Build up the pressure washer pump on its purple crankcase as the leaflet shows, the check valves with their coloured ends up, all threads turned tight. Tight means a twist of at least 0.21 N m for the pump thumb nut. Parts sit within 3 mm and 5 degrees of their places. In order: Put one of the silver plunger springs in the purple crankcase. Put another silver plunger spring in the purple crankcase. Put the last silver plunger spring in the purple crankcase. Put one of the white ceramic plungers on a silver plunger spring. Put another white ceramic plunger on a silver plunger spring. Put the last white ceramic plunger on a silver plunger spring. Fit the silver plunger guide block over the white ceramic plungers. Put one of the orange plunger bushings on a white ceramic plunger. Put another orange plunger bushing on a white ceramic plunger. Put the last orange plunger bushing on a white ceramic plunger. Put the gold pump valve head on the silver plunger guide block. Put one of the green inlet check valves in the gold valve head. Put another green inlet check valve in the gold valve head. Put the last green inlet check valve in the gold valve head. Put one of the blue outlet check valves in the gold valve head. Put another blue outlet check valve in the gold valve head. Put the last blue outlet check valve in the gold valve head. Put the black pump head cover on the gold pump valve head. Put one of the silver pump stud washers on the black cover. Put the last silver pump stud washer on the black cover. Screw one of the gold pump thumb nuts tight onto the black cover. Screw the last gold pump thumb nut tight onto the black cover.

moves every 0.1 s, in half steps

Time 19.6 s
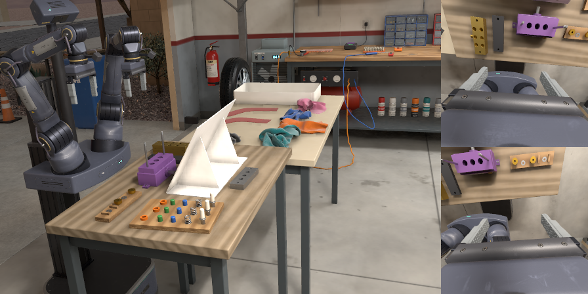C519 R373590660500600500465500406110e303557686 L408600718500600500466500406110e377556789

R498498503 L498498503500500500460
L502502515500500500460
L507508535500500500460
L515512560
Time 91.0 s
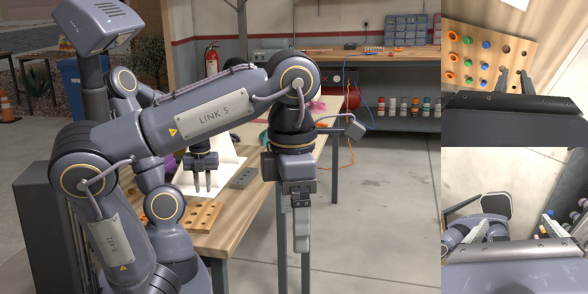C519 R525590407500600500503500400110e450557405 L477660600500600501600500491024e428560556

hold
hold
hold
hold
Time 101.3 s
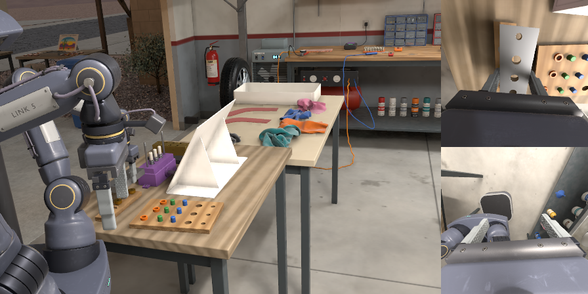C519 R452590431500600500503500400110e378557428 L409657625500600500594500465056e355561581

L537466559
L546460567
L552456573
L554454574
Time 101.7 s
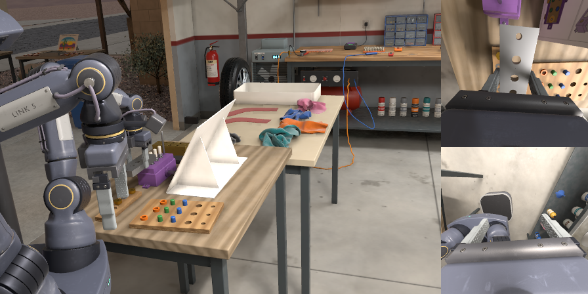C519 R452590431500600500503500400110e378557428 L419648640500600500594500465056e372558584

L554454577
L551456579
L546456583
L538458585503498499500
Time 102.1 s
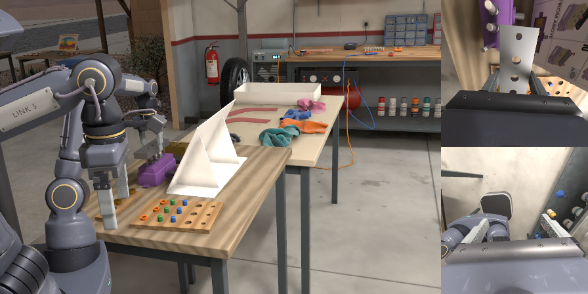C519 R452590431500600500503500400110e378557428 L430640658500600500594500465056e399560587

L531458588
L520466580
L508474568
L501484549
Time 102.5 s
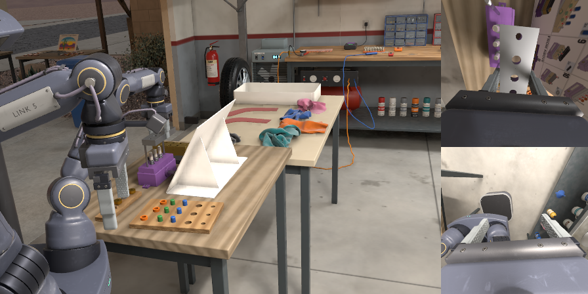C519 R452590431500600500503500400110e378557428 L434634674500600500594500466056e413570597

L498494531
L499496513
L499494502500500500500
hold
hold
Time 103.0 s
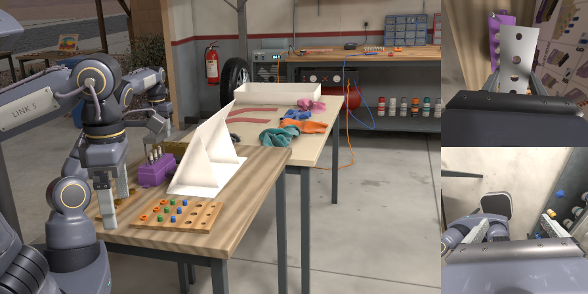C519 R452590431500600500503500400110e378557428 L434634677500600500594500465056e415573601

hold
hold
L495494497
hold
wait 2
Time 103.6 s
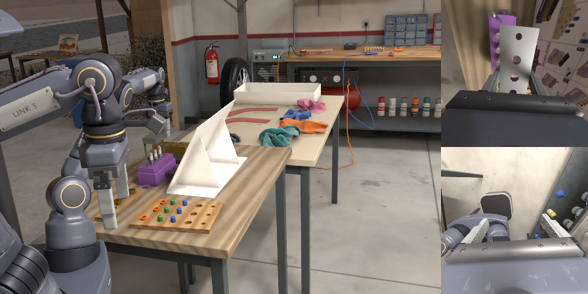C519 R452590431500600500503500400110e378557428 L434634677500600500594500466056e415573601

L486494512500498500500
L475494527
L466498538
L466500538
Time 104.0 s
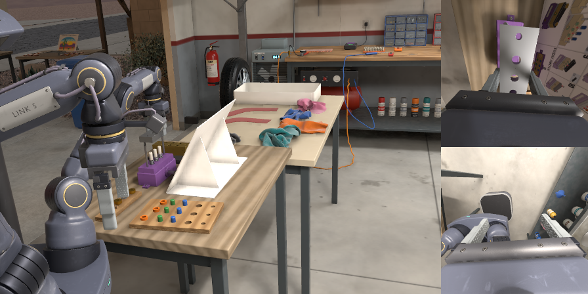C519 R452590431500600500503500400110e378557428 L429634684500600500594500466056e415577606

L472500532
L480498518
L489500507
L495500501
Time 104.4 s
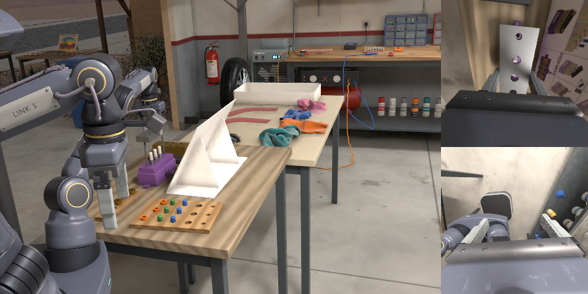C519 R452590431500600500503500400110e378557428 L426636688500600500594500466056e414580610

L498502499
L498504499
L498504496
L498502496
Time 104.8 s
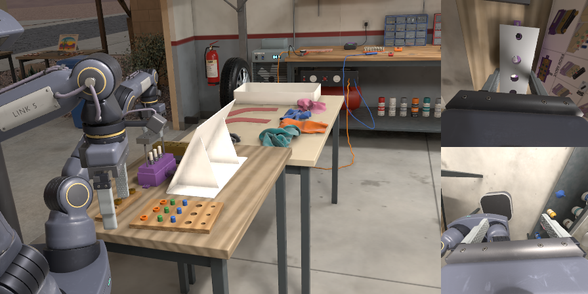C519 R452590431500600500503500400110e378557428 L426638688500600500594500466056e414580610

hold
hold
hold
L497502498
L497510498
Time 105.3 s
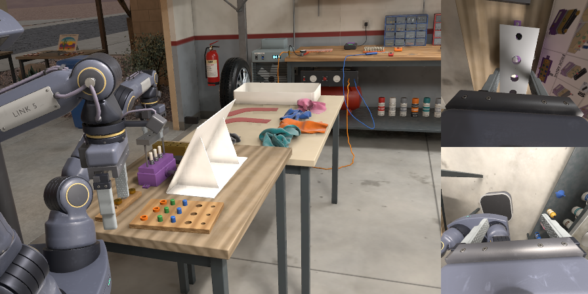C519 R452590431500600500503500400110e378557428 L426639688500600500594500466056e414580610

L498512496
L498508496
hold
hold
hold
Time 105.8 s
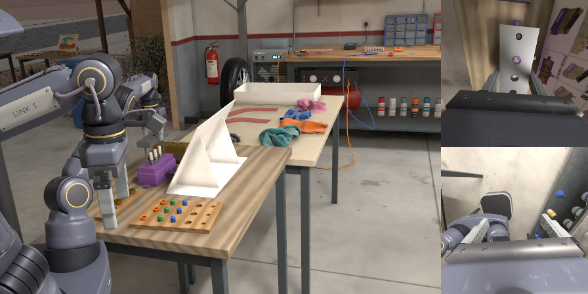C519 R452590431500600500503500400110e378557428 L426641688500600500594500466056e414581610

L498510496
L498524496
L499532497
L499528497
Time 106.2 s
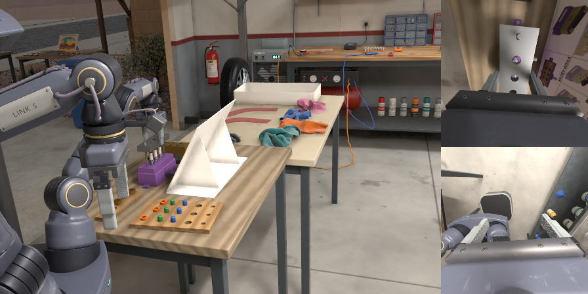C519 R452590431500600500503500400110e378557428 L426646688500600500594500466056e415581610

L497522498
L498514496
L497516498
L499520497
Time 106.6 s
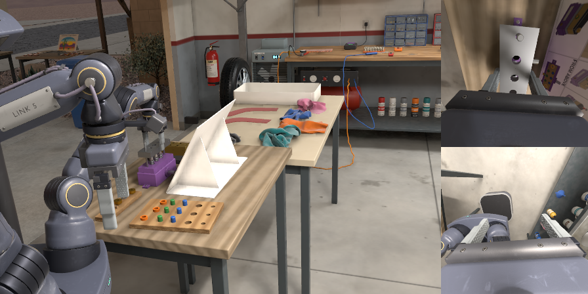C519 R452590431500600500503500400110e378557428 L426652688500600500594500466056e416582611

L499524497
L499526497
L497524498e511510502
L497520498
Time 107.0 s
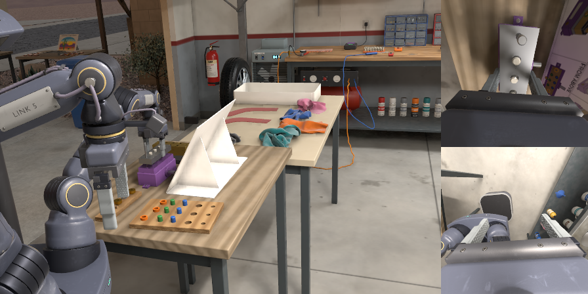C519 R452590431500600500503500400110e378557428 L426659688500600500594500466056e417584611

L498514496
L498510496500500500518
L499504497
L498500499
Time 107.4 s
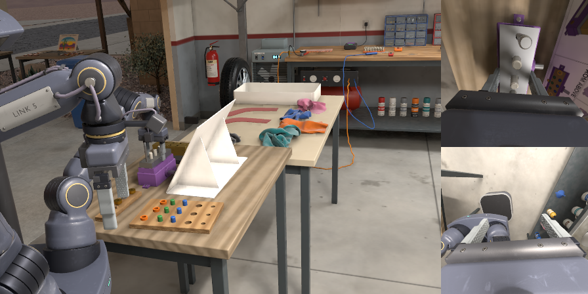C519 R452590431500600500503500400110e378557428 L426662688500600500594500466056e418585612

hold
hold
hold
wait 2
L498476496
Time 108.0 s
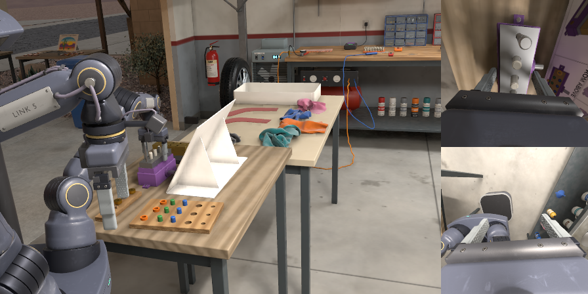C519 R452590431500600500503500400110e378557428 L426662688500600500594500466074e418585612

L499450495
L501422487501504498500
L505408473500508500500
L510404448500516500500
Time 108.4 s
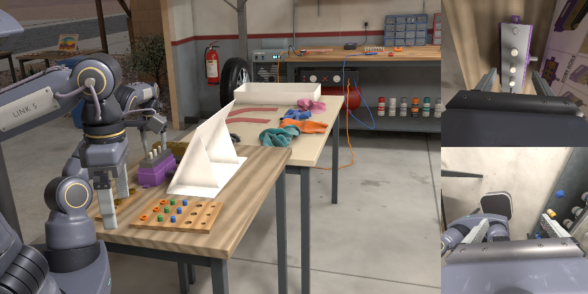C519 R452590431500600500503500400110e378557428 L426647685500600500593500464074e415579608

L517412424500522500500
L521430406500528500500
L524446393500534500500
L524460389500538500500
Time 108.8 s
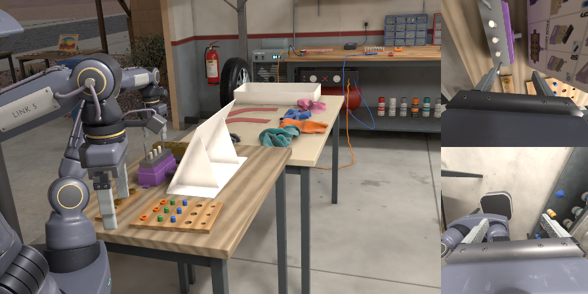C519 R452590431500600500503500400110e378557428 L431632666500600501584500445074e406564592

L525470387497542501500
L528480384497544501500
L530486383500546500500
L530492380500548500500
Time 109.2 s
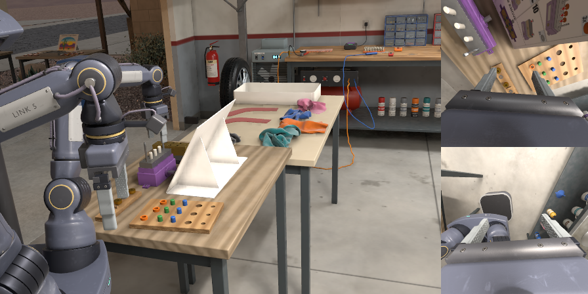C519 R452590431500600500503500400110e378557428 L438627641500600501561500421074e384557584

L528496379499546502500
L529500382497544501500
L532504380498544499500
L529508382498540499500
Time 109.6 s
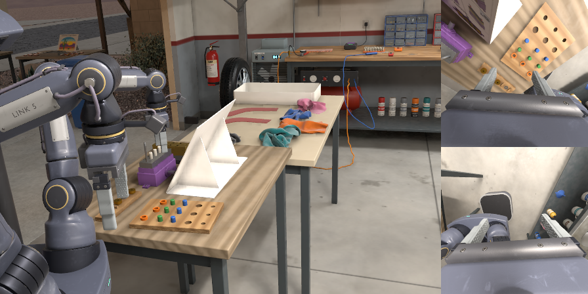C519 R452590431500600500503500400110e378557428 L445627616500600501531501405074e372558586

L526512385499536502500
L526514394499530502500
L523518407498524499500
L516518435498516499500
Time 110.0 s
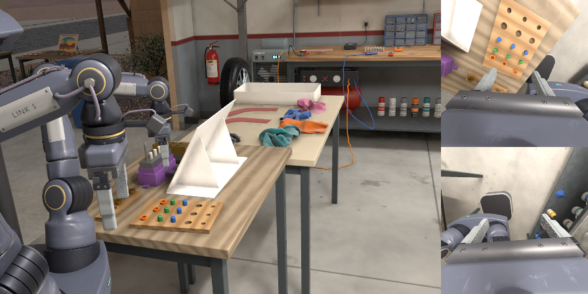C519 R452590430500600500503500400110e378557428 L450630593500600501508501400074e373559587

L508516458498512499500
L502508480
L500502493
hold
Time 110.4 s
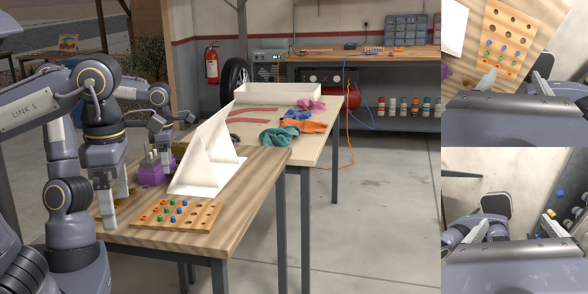C519 R452590430500600500503500400110e378557428 L452633587500600500503500400074e375558586

hold
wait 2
L499500502
L500500504
hold
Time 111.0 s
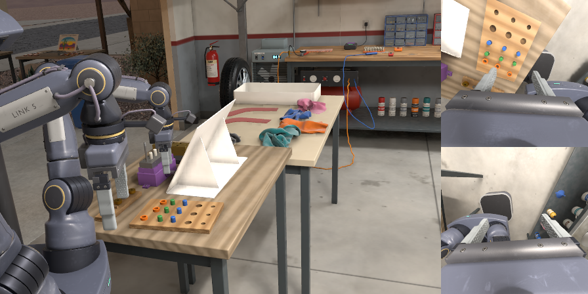C519 R452590430500600500503500400110e378557428 L452633588501600500503500400074e375558586

hold
hold
B498501500
B491503498
B481506496
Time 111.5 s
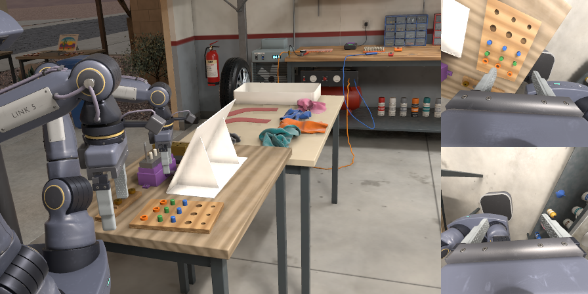C519 R451590431500600500503500400110e377557429 L451633588500600500503500400074e374558587

B471509494
B462513492
B455515491
B448518489
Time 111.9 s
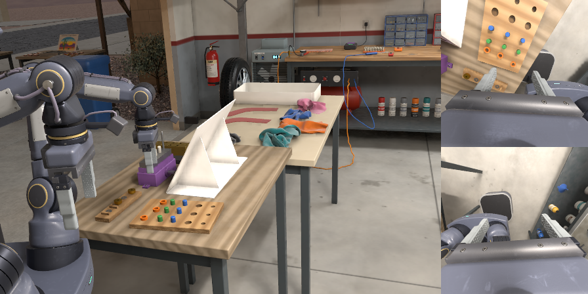C519 R433590433500600500501500400110e358557433 L437633591500600500501500400074e359558592

B444519488
B439521487
B438521487
B435522487
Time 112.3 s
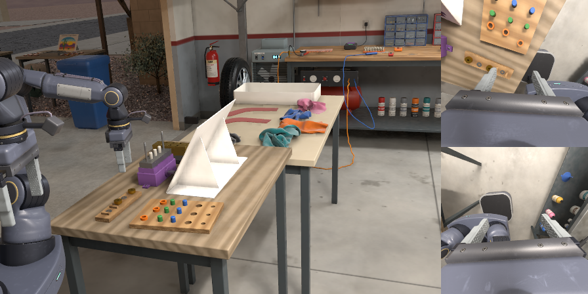C519 R404590439500600500497500400110e330557442 L414633596500600500497500400074e337558600

B436522487
B438521487
B442520488
B450517490
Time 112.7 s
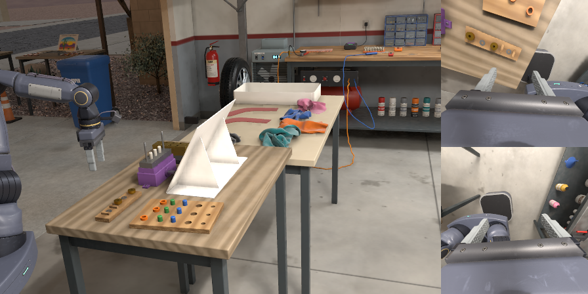C519 R374590447500600500493500400110e301557452 L390633603501600500493500400074e314558609

B456515491
B462513492
B471510494
B481506496
